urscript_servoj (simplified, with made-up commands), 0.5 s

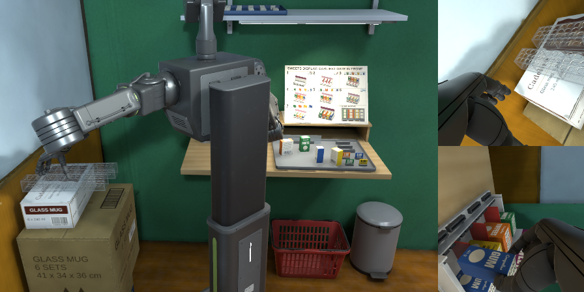R joints -3 25 46 88 67 -70 -111, 436 -547 125, 57 -38 -73, 62 78 8, 15, tips 13 20 104, 13 57 105, 5 38 52, -9 35 47, -18 35 42. L joints 94 109 -121 134 32 -54 72, 342 430 181, 0 0 -100, -90 -43 0, 81, tips 13 10 103, 18 -89 104, 3 -90 105, -11 -90 102, -24 -88 86. Torso joints 840. Base. Camera -922 800 802, 69 -60 -40, -66 -75 0
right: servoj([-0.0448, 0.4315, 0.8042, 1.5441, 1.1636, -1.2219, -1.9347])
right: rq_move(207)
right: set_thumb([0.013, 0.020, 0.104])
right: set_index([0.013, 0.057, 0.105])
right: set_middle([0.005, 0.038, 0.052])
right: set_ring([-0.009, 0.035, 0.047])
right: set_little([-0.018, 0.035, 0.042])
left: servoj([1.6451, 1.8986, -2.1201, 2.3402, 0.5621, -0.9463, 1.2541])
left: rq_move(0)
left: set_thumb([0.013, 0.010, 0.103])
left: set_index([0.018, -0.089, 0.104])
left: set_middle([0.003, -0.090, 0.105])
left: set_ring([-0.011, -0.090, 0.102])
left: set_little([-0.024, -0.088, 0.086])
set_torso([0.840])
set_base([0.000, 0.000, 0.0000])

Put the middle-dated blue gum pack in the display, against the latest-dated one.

right: servoj([0.0812, 0.4920, 0.7433, 1.2146, 1.2354, -1.1239, -2.1393])
right: rq_move(255)
right: set_thumb([0.014, 0.032, 0.101])
right: set_index([0.014, 0.044, 0.101])
left: servoj([1.6447, 1.8987, -2.1215, 2.3401, 0.5600, -0.9455, 1.2553])
set_base([0.000, 0.000, 0.0004])
